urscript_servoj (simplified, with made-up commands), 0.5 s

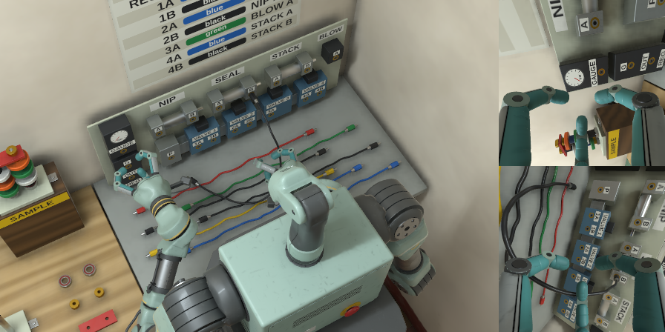R joints -12 17 -14 124 18 -50 43, 466 -159 141, 88 23 -42, 47 -23 85, 41, tips 0 -29 132, 25 15 133, -24 14 132. L joints 11 20 -34 126 -12 -75 89, 550 177 276, 98 8 -16, -13 -35 -93, 42, tips 0 29 133, 25 -15 133, -25 -15 133. Torso joints 510. Base. Camera -372 326 1761, 45 -23 -86, -47 -88 -1
right: servoj([-0.2045, 0.2920, -0.2422, 2.1710, 0.3153, -0.8795, 0.7445])
right: rq_move(181)
right: set_thumb([0.000, -0.029, 0.132])
right: set_index([0.025, 0.015, 0.133])
right: set_middle([-0.024, 0.014, 0.132])
left: servoj([0.1879, 0.3437, -0.5876, 2.2021, -0.2090, -1.3140, 1.5487])
left: rq_move(180)
left: set_thumb([0.000, 0.029, 0.133])
left: set_index([0.025, -0.015, 0.133])
left: set_middle([-0.025, -0.015, 0.133])
set_torso([0.510])
set_base([0.000, 0.000, 0.0000])

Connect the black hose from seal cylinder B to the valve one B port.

right: servoj([-0.1955, 0.2875, -0.2465, 2.1635, 0.3151, -0.8851, 0.7437])
right: rq_move(182)
right: set_index([0.025, 0.014, 0.133])
left: servoj([0.1919, 0.3470, -0.5840, 2.1929, -0.2027, -1.3090, 1.5499])
left: rq_move(179)
left: set_index([0.025, -0.014, 0.133])
left: set_middle([-0.025, -0.014, 0.133])
set_base([-0.001, -0.001, -0.0017])
